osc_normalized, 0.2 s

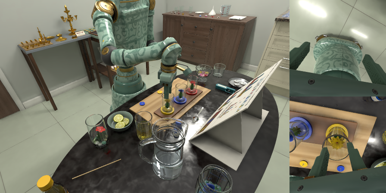R 561 -390 865, 0 0 -100, 17 -98 0, 38. L 341 71 722, 0 0 -100, 0 -100 0, 110. Base. Camera 820 -968 1300, -46 68 -58, 85 53 -5

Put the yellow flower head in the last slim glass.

[0.000, 0.000, 0.000, 0.000, 0.000, 0.000, 0.31, 0.000, 0.000, 0.000, 0.000, 0.000, 0.000, -1.00, 0.000, 0.000, 0.000]
